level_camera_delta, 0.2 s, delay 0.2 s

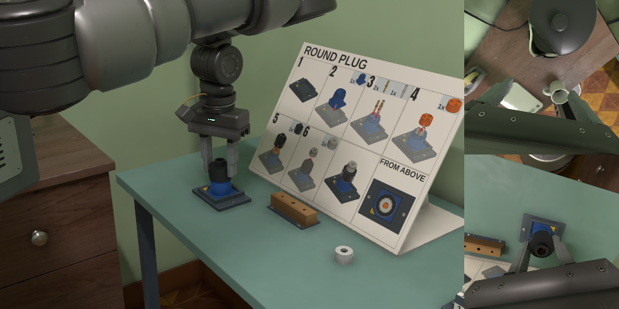R -33 437 975, 0 100 0, -87 0 49, 44. L -650 226 1139, 0 100 0, 91 0 -42, 110. Base. Camera 502, -1 39 92, 100 2 0

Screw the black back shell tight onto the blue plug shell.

R500501500500498500511 L500500500 B500500500
